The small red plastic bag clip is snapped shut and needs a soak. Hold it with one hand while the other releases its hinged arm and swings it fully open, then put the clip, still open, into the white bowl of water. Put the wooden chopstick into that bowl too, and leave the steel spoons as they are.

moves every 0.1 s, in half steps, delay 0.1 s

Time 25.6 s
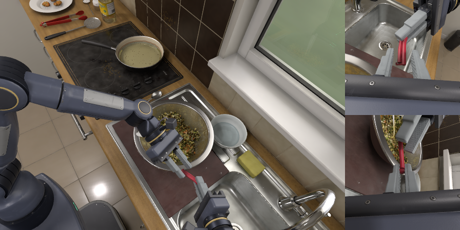C557 R531655292480541589522413545007e489587201 L522653296566545440441481421030e419584318

L494496498532496478500
L495496496532496478500
L495498496532494480500e482488491
L494498498532494478500
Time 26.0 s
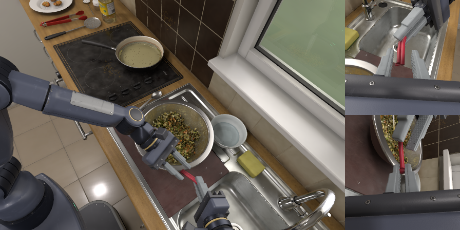C557 R531655292480541589522413545007e489587201 L522653295575547454443511418030e412580316

L494500498532496480500
L494502498533496481500
L495502496533496481500
L495504496531496482500
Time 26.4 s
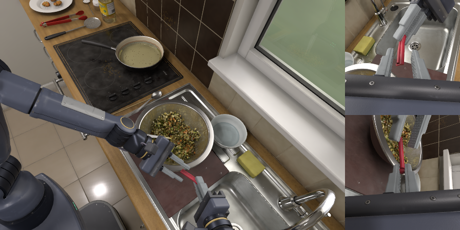C557 R531655292480541589522413545007e490587201 L521653294583544467450537422030e410579316

L496502499523496485500
L497500501517498490500
L497498501509498493500
hold
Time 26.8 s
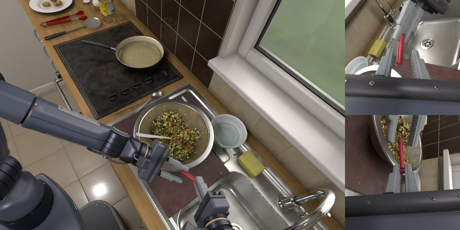C557 R531655291480541589522413545007e490587201 L521654294588541476455553428030e410577309

hold
hold
L499498502494502504500
L501498503491502507496
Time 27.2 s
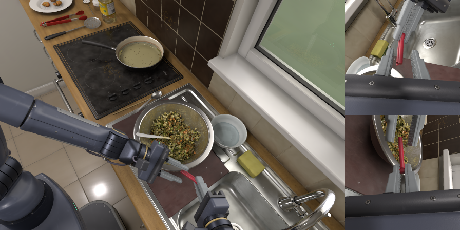C557 R531655291480541589522413545007e490587201 L521654294588540476456553428030e410578310

L500496504493500506500
hold
hold
hold
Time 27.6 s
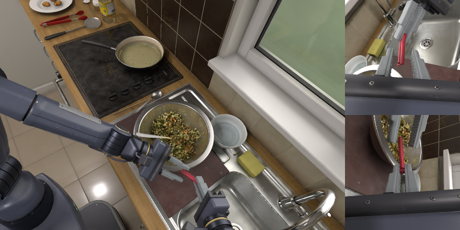C557 R531655291480541589522413545007e489587201 L521653294587543474454549426028e410578312

L496500499500500500496
hold
L498498499500500500496
hold
